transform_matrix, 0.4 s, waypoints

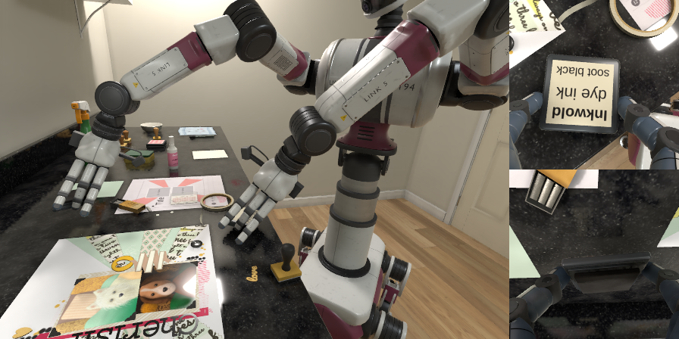R 670 -501 64, 33 -28 -90, 65 76 0, 70, tips 0 -33 146, 23 104 127, 0 55 147, -23 108 124. L 487 -152 39, 5 -48 -87, -100 -9 0, 70, tips 0 31 147, 23 -100 132, 0 -57 146, -23 -100 132. Camera 926 113 341, -80 -48 -36, -53 85 4
right matrix: -0.688 0.646 0.330 0.670 0.582 0.763 -0.281 -0.501 -0.433 -0.002 -0.901 0.064; gripper: 0.070; thumb: 0.000 -0.033 0.146; index: 0.023 0.104 0.127; middle: 0.000 0.055 0.147; ring: -0.023 0.108 0.124
left matrix: 0.078 -0.996 0.048 0.487 -0.871 -0.092 -0.483 -0.152 0.485 -0.004 -0.874 0.039; gripper: 0.070; thumb: 0.000 0.031 0.147; index: 0.023 -0.100 0.132; middle: 0.000 -0.057 0.146; ring: -0.023 -0.100 0.132

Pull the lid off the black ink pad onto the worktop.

right matrix: -0.640 0.703 0.309 0.682 0.632 0.711 -0.309 -0.527 -0.437 -0.003 -0.900 0.022; gripper: 0.056; thumb: 0.000 -0.018 0.142; index: 0.023 0.105 0.126; middle: 0.000 0.034 0.147
left matrix: 0.095 -0.994 0.056 0.486 -0.869 -0.110 -0.482 -0.156 0.485 -0.003 -0.875 0.019; gripper: 0.055; thumb: 0.000 0.019 0.143; index: 0.023 -0.103 0.129; middle: 0.000 -0.032 0.147; ring: -0.023 -0.103 0.129
